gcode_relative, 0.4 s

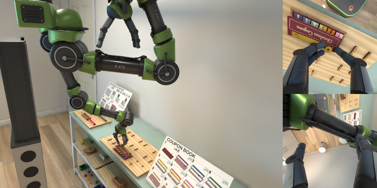R 233 -344 1628, 0 0 -100, 100 0 0, 126, tips 0 -75 146, 12 74 147, -12 74 147. L 449 60 865, 3 -4 -100, -44 90 -5, 26, tips 0 22 145, 12 -21 147, -12 -21 146. Base. Camera -65 -999 1707, 50 79 -35, 86 -51 6

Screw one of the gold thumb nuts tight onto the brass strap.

T2 G91 G1 X0.5 Y-0.5 Z-0.5 A0.0 B0.0 C0.0 S16.9
T2 M100 (thumb) 0.0 -4.1 0.0
T2 M100 (index) 0.0 5.1 0.1
T2 M100 (middle) 0.0 4.9 0.1
